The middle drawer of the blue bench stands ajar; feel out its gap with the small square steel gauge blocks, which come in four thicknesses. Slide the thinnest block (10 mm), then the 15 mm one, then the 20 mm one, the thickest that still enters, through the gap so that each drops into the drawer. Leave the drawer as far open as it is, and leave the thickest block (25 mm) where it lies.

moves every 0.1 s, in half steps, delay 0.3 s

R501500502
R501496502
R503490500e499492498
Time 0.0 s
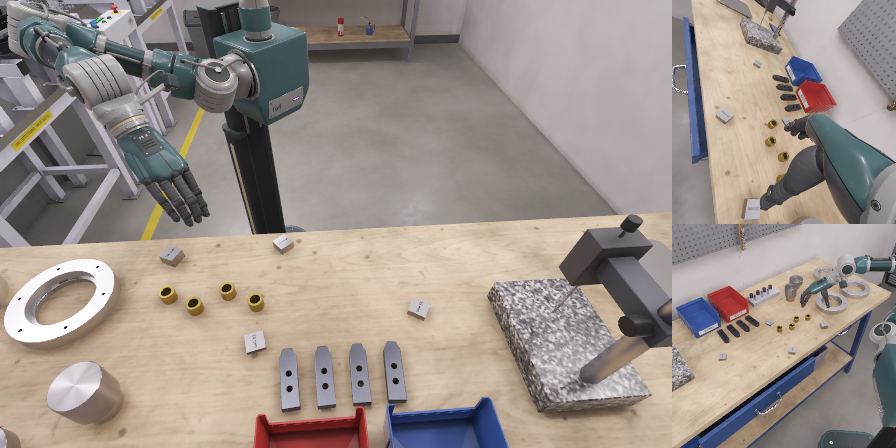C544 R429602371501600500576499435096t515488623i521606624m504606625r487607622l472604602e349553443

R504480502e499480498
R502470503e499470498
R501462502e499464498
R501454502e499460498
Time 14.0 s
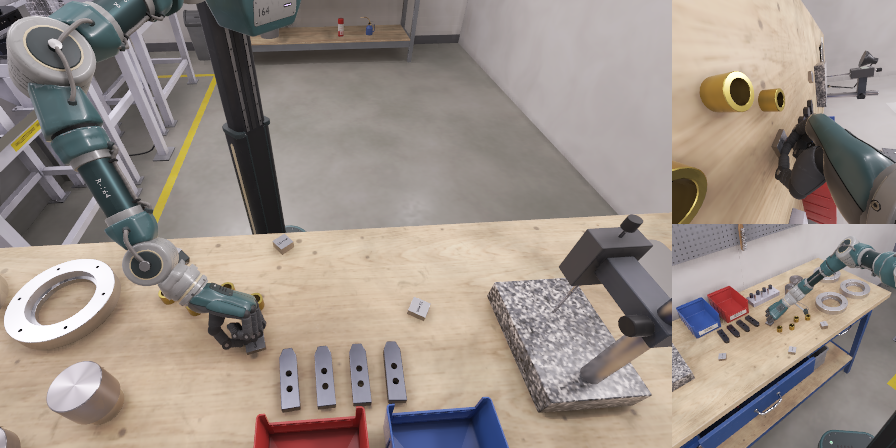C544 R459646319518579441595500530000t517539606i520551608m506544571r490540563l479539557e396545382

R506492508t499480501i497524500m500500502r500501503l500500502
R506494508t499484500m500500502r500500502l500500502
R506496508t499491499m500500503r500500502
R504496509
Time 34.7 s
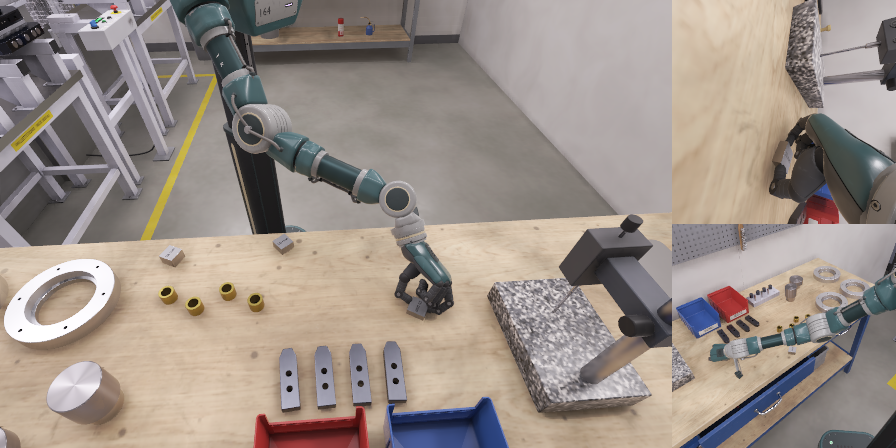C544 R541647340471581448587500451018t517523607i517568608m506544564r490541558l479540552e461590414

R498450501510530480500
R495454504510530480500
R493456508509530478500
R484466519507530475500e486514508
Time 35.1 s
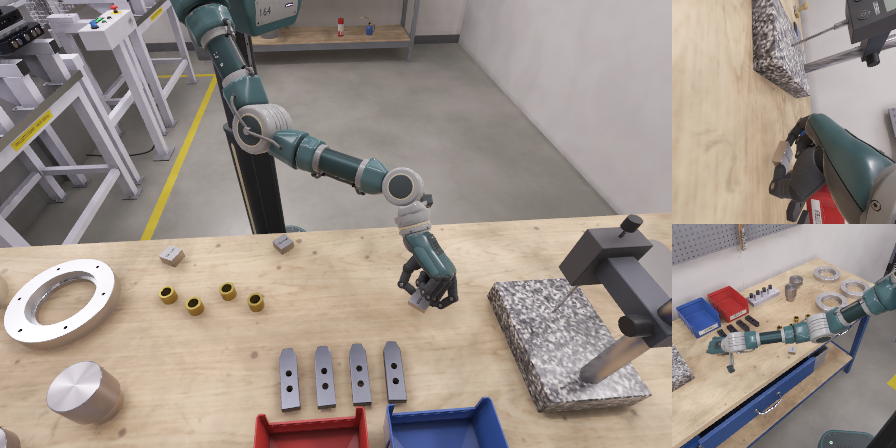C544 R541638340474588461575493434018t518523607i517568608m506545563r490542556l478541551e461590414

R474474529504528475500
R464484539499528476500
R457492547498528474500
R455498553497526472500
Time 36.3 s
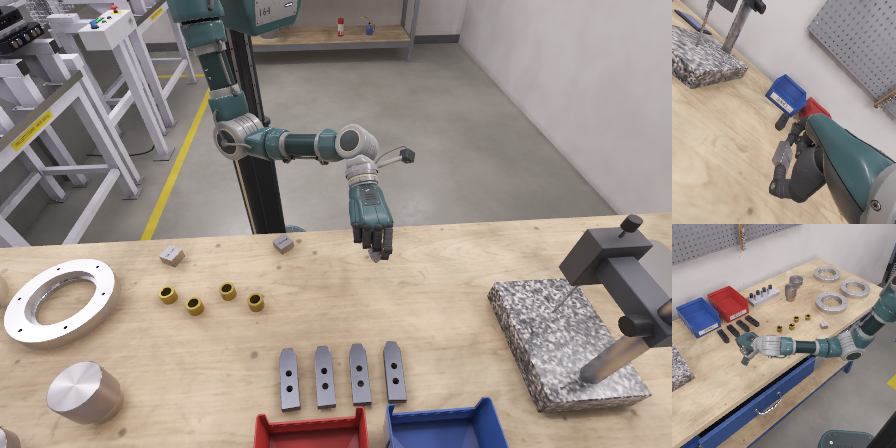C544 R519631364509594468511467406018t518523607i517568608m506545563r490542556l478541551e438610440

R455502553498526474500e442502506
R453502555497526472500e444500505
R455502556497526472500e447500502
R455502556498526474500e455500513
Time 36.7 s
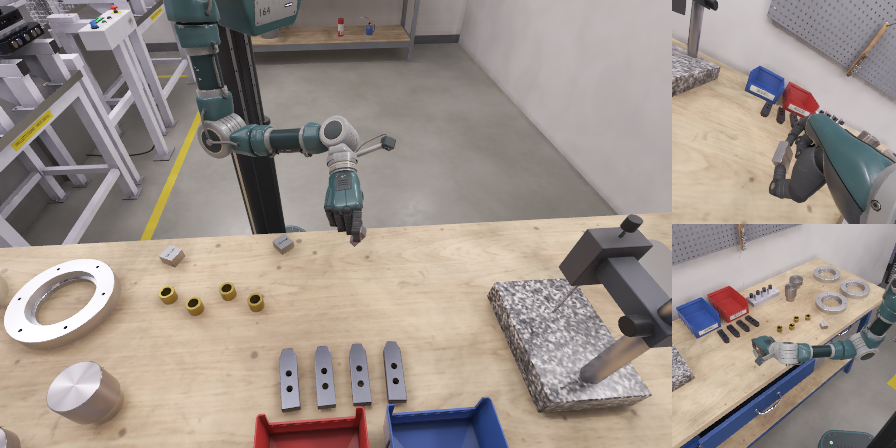C544 R510631375521590463485465407018t517523607i517568608m506545563r490542556l478541551e425612444

R453502555498528474500e463502537
R455502556498528474500e465500541
R455502556498526474500e463498527
R457504552498526474500e465498531
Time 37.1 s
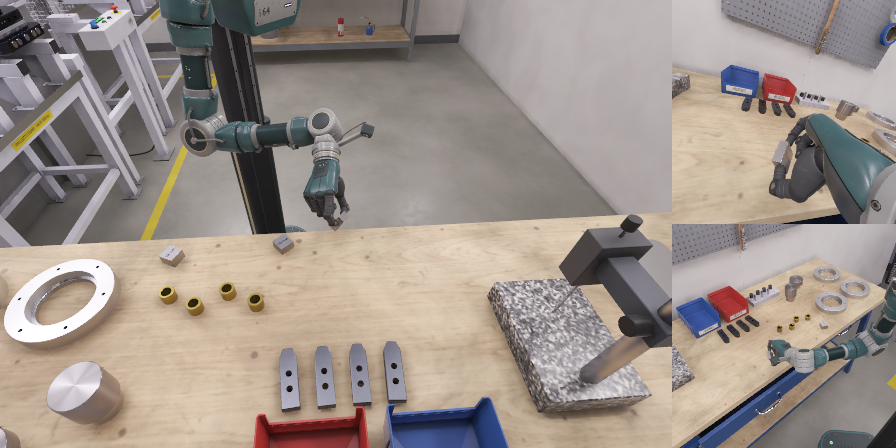C544 R500631386530584456460469414018t517523607i517568608m506545563r490542556l478541551e414612448

R457506549495528474500e472498546
R466510545494528475500
R473516535490528477500
R484522522486528481500
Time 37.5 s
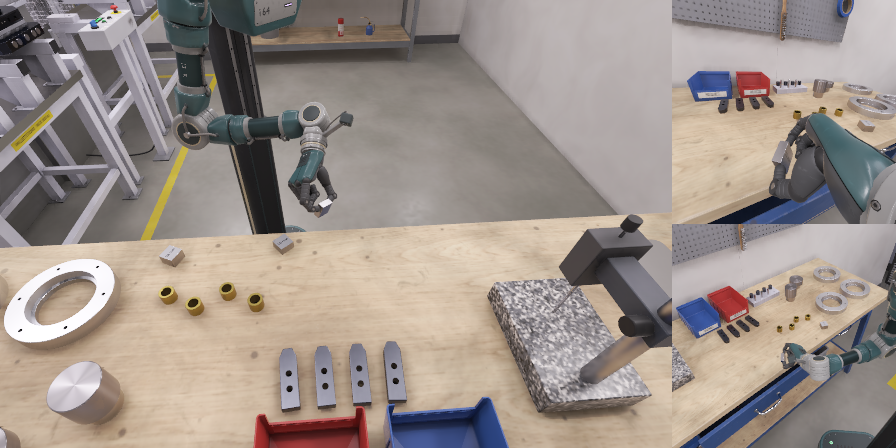C544 R491632397537576447438478425018t517523607i517568608m506545563r490542556l478541551e407612456

R493528510482530483500
R501532504481530484500
R503534500481530484500
R503534500482528483500
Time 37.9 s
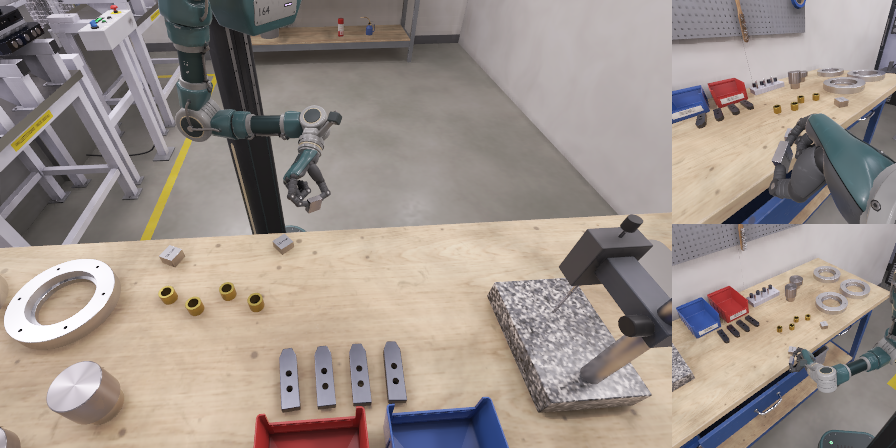C544 R486636401535565432421482442018t517523607i517568608m506545563r490542556l478541551e409612465

R503534500482528483500
R503534500482530483500e551504502
R503532500481530482500e552502483
R502532499484528482500e547502470
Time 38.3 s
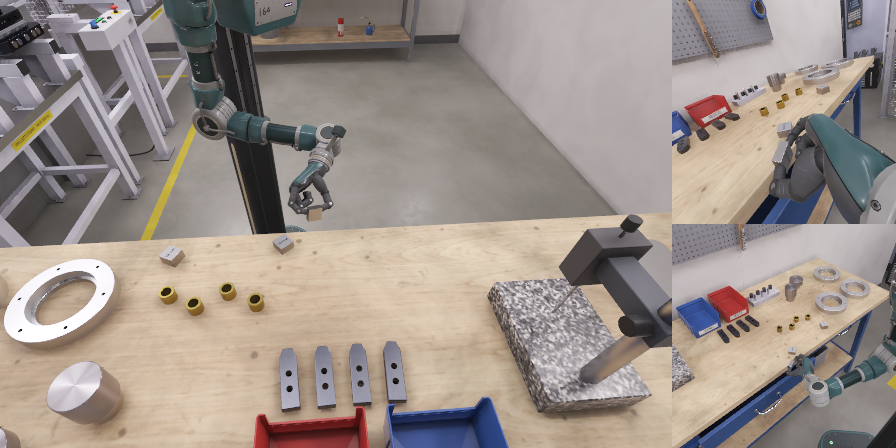C544 R487643400526551418408486463018t517523607i517568608m506545563r490542556l478541551e419613468

R503532498486526481500e548500467
R502526499488522484500e543498473
R501516502492516489500e530498483
R501508504496510495500e517500490
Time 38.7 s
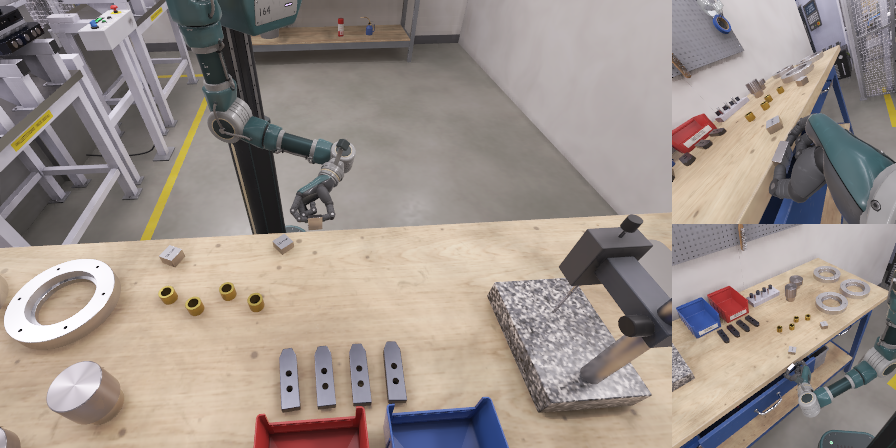C544 R487650399513537408401495484018t517523607i517568608m506545563r490542556l478541551e430613463

R500502503499504498500e506500495
hold
hold
Rt499517493r500501500l500501500
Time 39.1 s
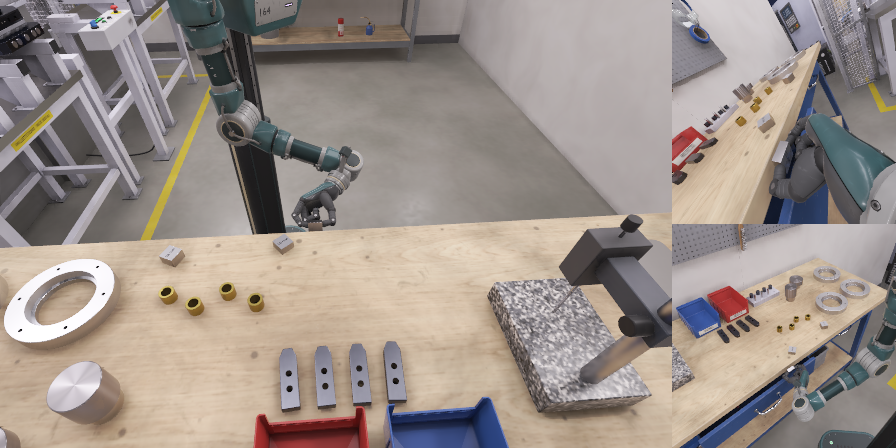C544 R487652399507532406400500493018t517523607i517568608m506545563r490542556l478541551e434613461

hold
hold
R501500502
hold
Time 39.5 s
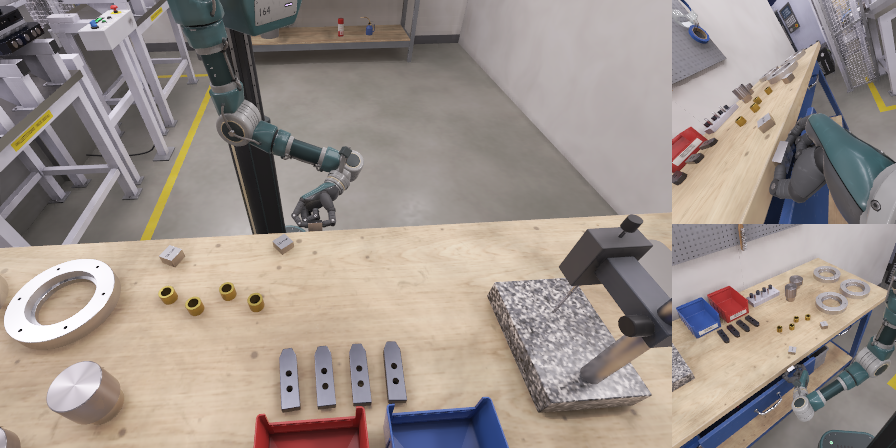C544 R487652399507533406400500492018t516523607i517569608m506545563r490543556l478542551e434613461

hold
hold
R498500501502500499500
R499504498502500496500e497500490
R499506496e498500487
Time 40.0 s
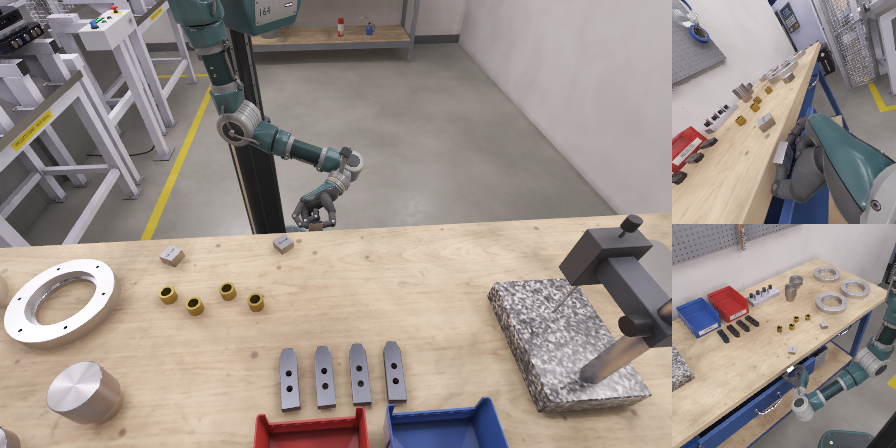C544 R487652399507533406400500492018t515524607i517569608m506545563r490543556l478542551e434613461

R499506496500500497500t503517493e501500492
R499508498500500497500
R500508503500500497500
R500506503
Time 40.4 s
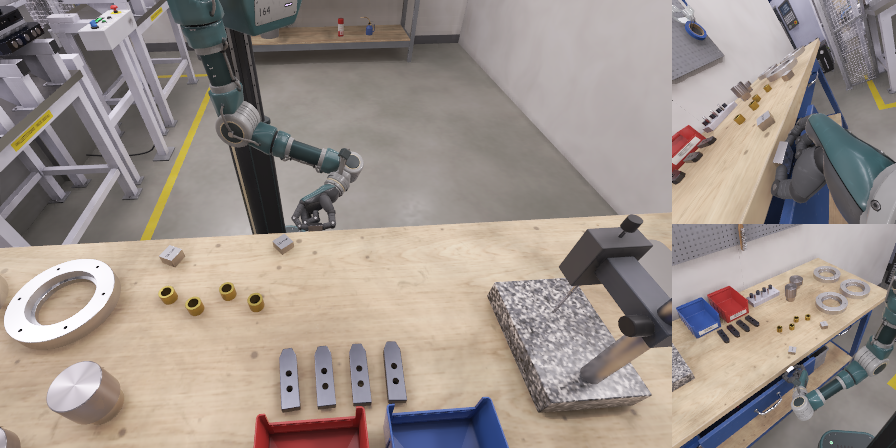C544 R487654398508533406400502492018t515524607i517569608m506545563r490543556l478542551e434613459

hold
R501500502t501509497i502490496
Rt499500500i500499500
Rt500499500i500501500
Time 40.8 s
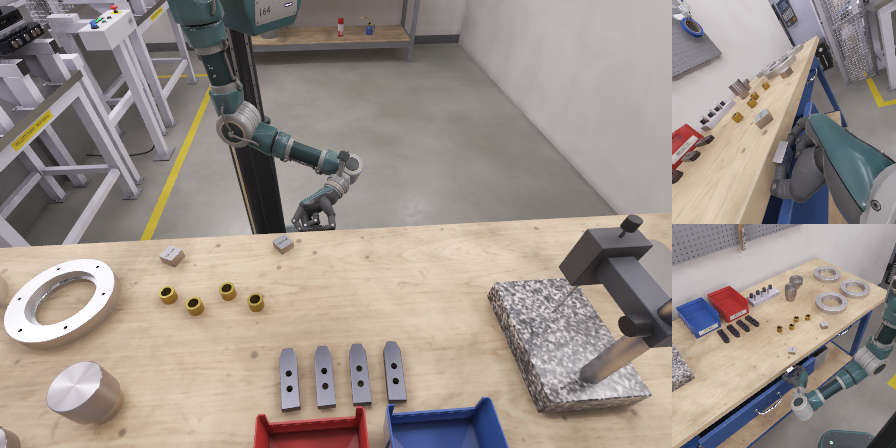C544 R487655397508534406400503492018t516523607i517569608m506545563r490543556l478542551e434613459

Rt500498500i500502500
Rt500497500i500502500
Rt500497500i500502500
Rt500495500i499506499m500499505r500498503l501498503
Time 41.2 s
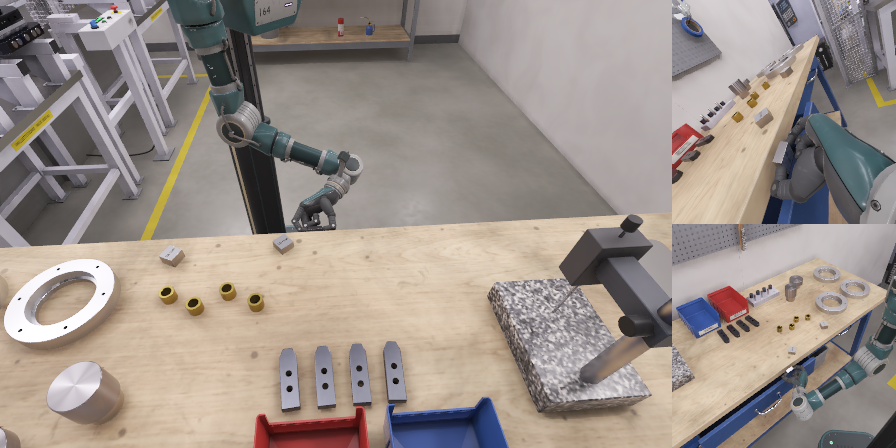C544 R487655397508534406400503492021t516522607i517570609m506545563r490543556l478542551e434613459

Rt500497499m500498507r500497504l500499503
Rm500498507r500498507l500499504
Rm500500506
Rm500501504r500500504l501498504
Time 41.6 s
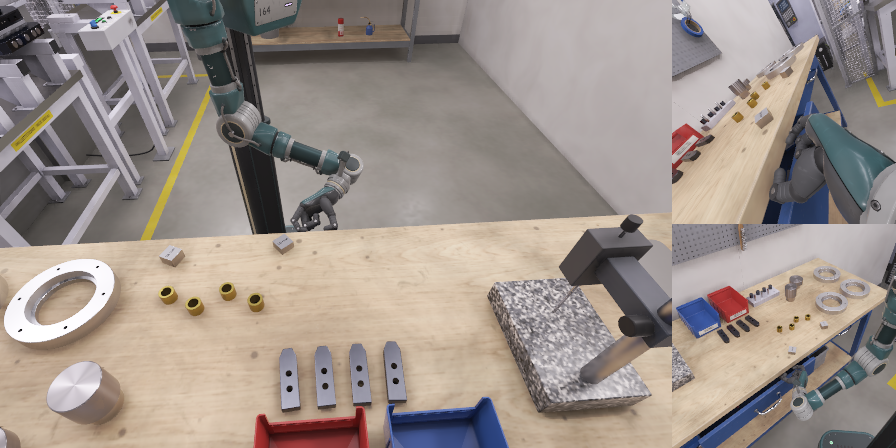C544 R487655397508534406400503492027t516517607i516576608m506543567r490541559l478541553e434613459

Rm500501503
Rr500500502l501499503
hold
hold
